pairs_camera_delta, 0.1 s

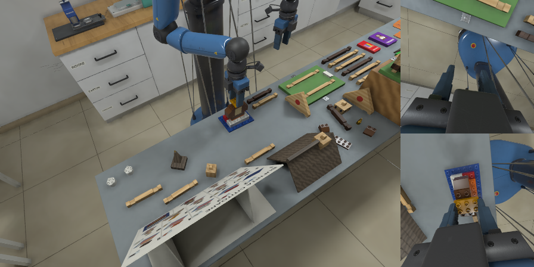R 145 -136 871, 11 60 79, -46 -68 58, 41. L 378 -420 1008, 11 59 80, -79 54 -30, 50. Base. Camera 750, -11 -59 -80

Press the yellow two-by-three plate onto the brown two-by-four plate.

R: position x=-1 y=+0 z=+1 rotation rx=+0.1 ry=+0.0 rz=+0.0 grip=-10 | L: position x=+0 y=+0 z=+0 | base forward=+0 left=+0 turn_left=+0.0
